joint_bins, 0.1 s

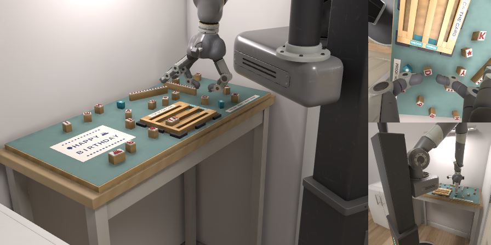R joints 16 42 23 121 -44 23 -6, 524 45 928, 6 5 -100, 79 61 8, 27, tips 0 -27 158, 30 124 157, 0 24 160, -30 121 160. Torso joints 902. Base. Camera -675 661 1387, 84 -38 -39, -42 -91 -1

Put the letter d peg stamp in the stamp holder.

127 129 127 127 127 127 127 46 128 128 128 128 128 128 128 128 128 128 128 128 128 128 128 128
